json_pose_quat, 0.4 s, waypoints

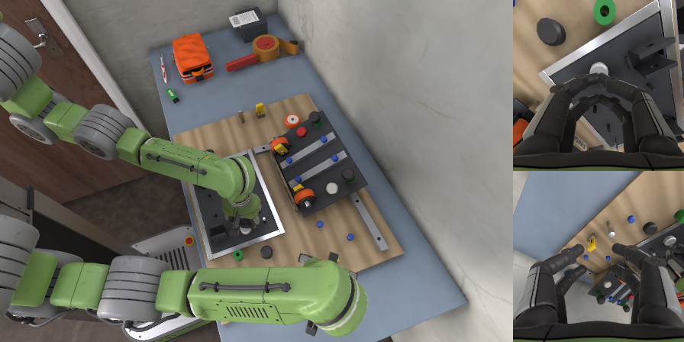R 538 -326 177, 21 23 -95, -74 67 0, 40, tips 18 -28 146, 18 28 146, -18 28 146, -18 -28 147. L 425 -100 65, 0 0 -100, -86 52 0, 0, tips 19 4 144, 18 -4 145, -18 -3 145, -18 6 145. Base. Camera 409 -405 856, 11 48 -87, 93 -35 -8
{"right": {"position": [0.538, -0.326, 0.177], "rotation": [0.142, -0.402, 0.902, 0.063], "gripper": 0.040, "thumb": [0.018, -0.028, 0.146], "index": [0.018, 0.028, 0.146], "middle": [-0.018, 0.028, 0.146], "ring": [-0.018, -0.028, 0.147]}, "left": {"position": [0.425, -0.100, 0.065], "rotation": [0.002, 0.491, -0.871, 0.000], "gripper": 0.000, "thumb": [0.019, 0.004, 0.144], "index": [0.018, -0.004, 0.145], "middle": [-0.018, -0.003, 0.145], "ring": [-0.018, 0.006, 0.145]}, "base": [0.000, 0.000, 0.000]}

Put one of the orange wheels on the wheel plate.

{"right": {"position": [0.537, -0.325, 0.177], "rotation": [0.143, -0.402, 0.902, 0.062], "ring": [-0.018, -0.028, 0.146]}, "left": {"position": [0.440, -0.081, 0.087], "rotation": [-0.006, 0.437, -0.899, 0.003], "thumb": [0.019, 0.004, 0.140], "index": [0.018, 0.005, 0.137], "middle": [-0.018, 0.005, 0.137], "ring": [-0.018, -0.003, 0.137]}}
